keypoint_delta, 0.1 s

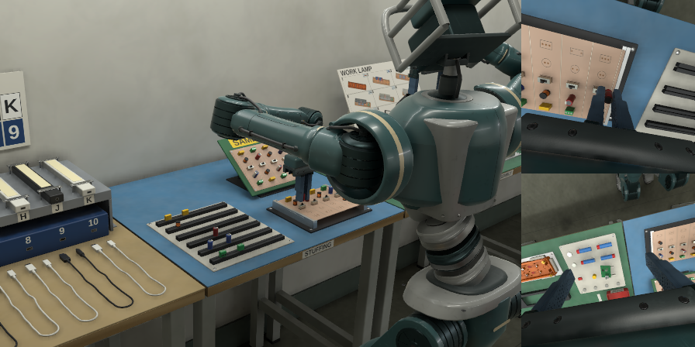R 467 423 1682, 0 100 0, -77 0 -64, 110. L 134 665 1536, -1 100 -1, -77 -1 -64, 12. Base. Camera 732, 1 37 93, 100 -3 0

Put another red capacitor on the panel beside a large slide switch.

R500500500 L540501525505499504498499499 B500500500
